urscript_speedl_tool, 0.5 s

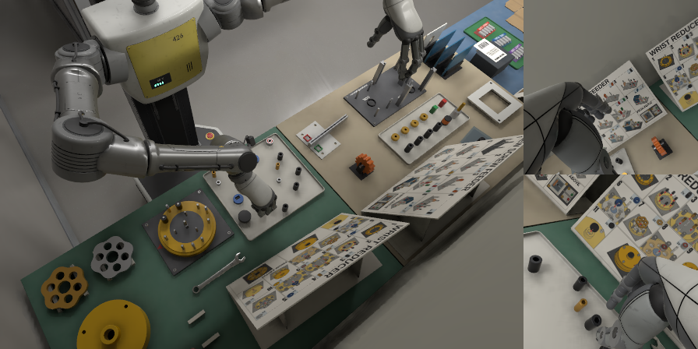R 38 958 401, 0 100 0, 77 0 -64, 15, tips 15 28 134, 17 73 135, 7 47 80, -11 43 71. L 334 620 655, 0 100 0, -60 0 80, 104, tips 9 10 133, 25 -112 135, 7 -113 135, -11 -113 131. Base. Camera 1025, 4 88 46, 100 -4 0

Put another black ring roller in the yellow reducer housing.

speedl(in_tool([0.000, -0.001, 0.005, 0.00, 0.00, 0.00]), a=5) # right
rq_move(218) # right
set_thumb([0.000, 0.000, 0.000]) # right
set_index([0.000, 0.000, 0.000]) # right
set_middle([0.000, 0.000, 0.000]) # right
set_ring([0.000, 0.000, 0.000]) # right
speedl(in_tool([0.000, 0.001, 0.000, 0.00, 0.00, 0.00]), a=5) # left
rq_move(0) # left
set_thumb([0.000, 0.000, 0.000]) # left
set_index([0.000, 0.000, 0.000]) # left
set_middle([0.000, 0.000, 0.000]) # left
set_ring([0.000, 0.000, 0.000]) # left
set_base([0.000, 0.000, 0.000])
